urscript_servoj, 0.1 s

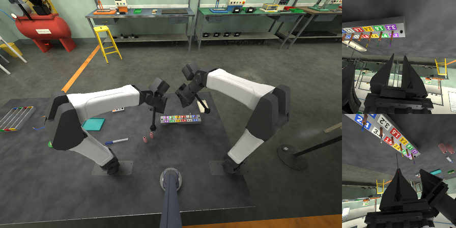R joints 33 5 95 53 76 -22, 354 -76 147, 23 45 -87, -86 51 3, 1. L joints 45 -1 110 38 106 23, 338 63 117, 56 -17 -81, 30 95 0, 26. Head 0 52. Camera -85 0 638, 62 0 -79, 0 -100 0
servoj([0.5804, 0.0910, 1.6631, 0.9207, 1.3215, -0.3885]) # right
rq_move(253) # right
servoj([0.7911, -0.0143, 1.9280, 0.6583, 1.8526, 0.4056]) # left
rq_move(168) # left
set_head([-0.0014, 0.9077])

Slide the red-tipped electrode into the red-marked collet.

servoj([0.5824, 0.0894, 1.6951, 0.8934, 1.3395, -0.4066]) # right
rq_move(255) # right
servoj([0.7911, -0.0143, 1.9279, 0.6612, 1.8527, 0.4102]) # left
set_head([-0.0009, 0.9057])
